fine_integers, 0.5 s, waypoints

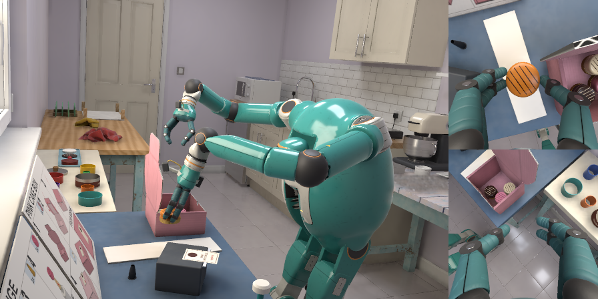R 500 -271 238, 35 42 -84, 77 -64 0, 44, tips 0 -31 146, 12 30 147, -12 30 147. L 606 142 113, 35 -10 -93, -28 -96 0, 53, tips 0 35 145, 12 -34 146, -12 -35 146. Base. Camera 894 1283 560, -35 -91 -21, -94 34 9
49960,-27144,23760,-25321,-11878,-7531,4352,0,-3106,14571,1152,2956,14651,-1151,2956,14651,60578,14193,11341,30109,-4322,5653,5257,0,3541,14528,1152,-3399,14635,-1151,-3452,14636,0,0,0

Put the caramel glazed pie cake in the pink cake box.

49956,-27150,23800,-25326,-11880,-7533,4370,0,-3135,14576,1151,2950,14679,-1152,2950,14679,56694,6764,12520,31097,5251,5659,3739,0,3304,14489,1152,-3204,14619,-1151,-3293,14604,-3,-17,2
